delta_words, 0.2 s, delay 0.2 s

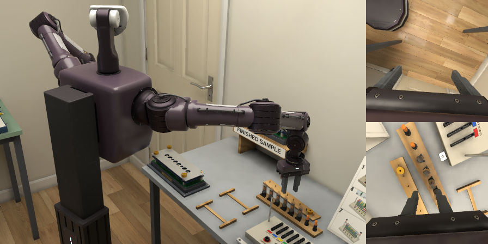R 415 839 1205, -1 100 0, -97 -1 -24, 38. L -449 775 1740, 0 100 0, -77 0 64, 110. Base. Camera 1741, 0 42 91, 100 -1 0

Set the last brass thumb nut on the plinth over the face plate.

R right 80 down 25 near 27 tipaway 0 L right 0 tipaway 0 B500500500
